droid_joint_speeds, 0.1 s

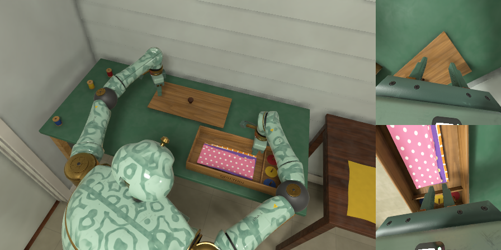R joints 121 28 -105 71 -108 104 -97, 639 -195 112, 0 0 -100, 96 27 0, 20. L joints 109 37 -80 49 127 -124 18, 674 373 130, 1 -1 -100, 60 80 0, 55. Torso joints 176. Base. Camera 4 -238 1035, 50 32 -80, 56 -83 3

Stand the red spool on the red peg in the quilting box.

[0.00, 0.03, 0.00, 0.03, 0.00, -0.01, 0.01, 0.82, 0.01, 0.01, -0.01, 0.06, 0.02, -0.01, 0.05, 0.50, 0.000, 0.027, 0.095, 0.05]
